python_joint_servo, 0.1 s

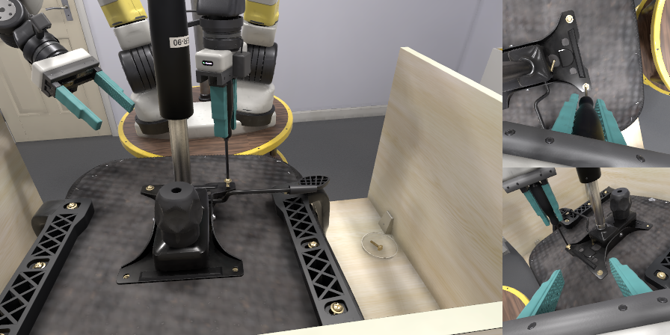R joints -15 -11 -45 137 51 55 -121, 434 -173 369, 47 68 -57, 82 -57 0, 74. L joints -11 9 10 109 -11 62 -92, 496 41 352, 5 -3 -100, -88 47 -6, 27. Camera 1071 21 645, -82 10 -56, 13 99 -2
right.servo_j([-0.253, -0.185, -0.788, 2.388, 0.896, 0.963, -2.110])
right.gripper.move(0.074)
left.servo_j([-0.196, 0.164, 0.173, 1.907, -0.189, 1.074, -1.605])
left.gripper.move(0.027)

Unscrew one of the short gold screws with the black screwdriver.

left.servo_j([-0.232, 0.160, 0.127, 1.912, -0.173, 1.059, -1.150])
left.gripper.move(0.000)
